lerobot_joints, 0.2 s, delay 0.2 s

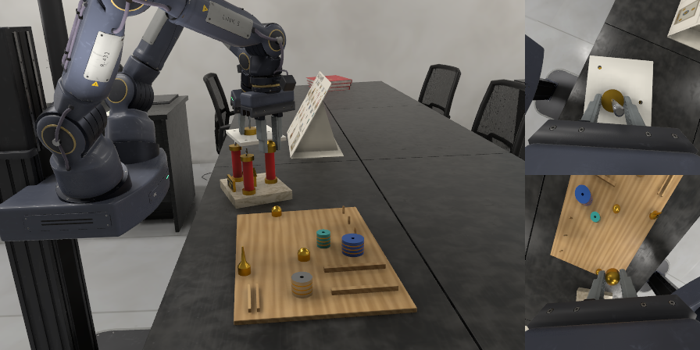R joints 9 33 34 97 -40 68 -84, 463 -138 222, 0 0 -100, -82 -57 0, 25. L joints -16 36 9 102 -41 78 -23, 405 159 197, -14 42 -90, 95 32 0, 39. Torso joints 504. Base. Camera 481 -1149 483, -4 95 -31, 100 2 -6
{"right_j1.pos": 9.3, "right_j2.pos": 32.8, "right_j3.pos": 33.6, "right_j4.pos": 97.5, "right_j5.pos": -39.5, "right_j6.pos": 68.1, "right_j7.pos": -84.0, "right_grip.pos": 23, "left_j1.pos": -16.4, "left_j2.pos": 36.2, "left_j3.pos": 8.8, "left_j4.pos": 102.3, "left_j5.pos": -41.4, "left_j6.pos": 78.1, "left_j7.pos": -22.6, "left_grip.pos": 36, "t1.pos": 504.0, "forward.pos": 0.0, "left.pos": 0.0, "turn_left.pos": 0.0}

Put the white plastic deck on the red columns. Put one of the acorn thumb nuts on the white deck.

{"right_j1.pos": 9.3, "right_j2.pos": 32.8, "right_j3.pos": 33.7, "right_j4.pos": 97.5, "right_j5.pos": -39.5, "right_j6.pos": 68.1, "right_j7.pos": -84.0, "right_grip.pos": 17, "left_j1.pos": -16.5, "left_j2.pos": 36.8, "left_j3.pos": 8.7, "left_j4.pos": 102.3, "left_j5.pos": -41.6, "left_j6.pos": 77.5, "left_j7.pos": -22.1, "left_grip.pos": 31, "t1.pos": 504.0, "forward.pos": 0.0, "left.pos": -0.1, "turn_left.pos": 0.0}
